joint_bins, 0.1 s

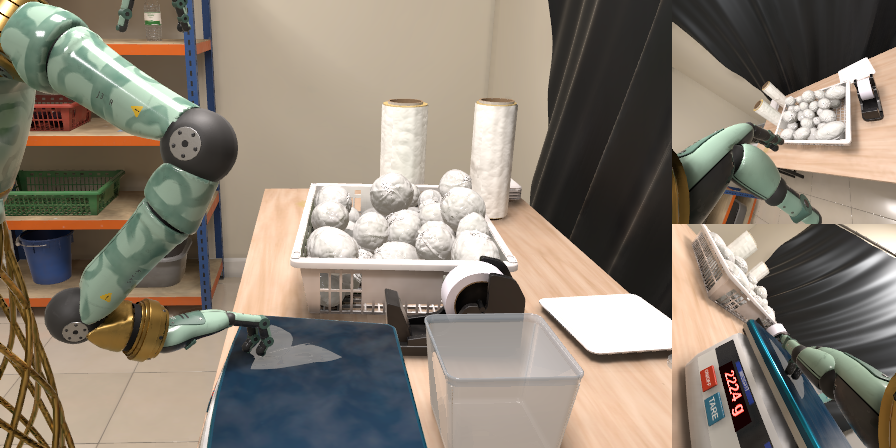R joints 50 57 19 110 -42 106 -21, 217 -350 99, 40 -23 -89, 87 -22 45, 0, tips 54 80 67, 19 66 87, 3 75 94. L joints 146 2 85 98 108 83 -86, 327 -56 485, 0 0 -100, -100 0 0, 81, tips 13 10 103, 18 -89 104, 3 -89 105. Torso joints 805. Camera -183 -879 502, 70 64 -32, 68 -73 1

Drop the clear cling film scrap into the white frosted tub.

123 127 129 128 127 132 128 0 128 128 128 128 128 128 128 127 127 128 128 128 128 128 128 128 255 128 128 128 128 128 128 128 128 128 128
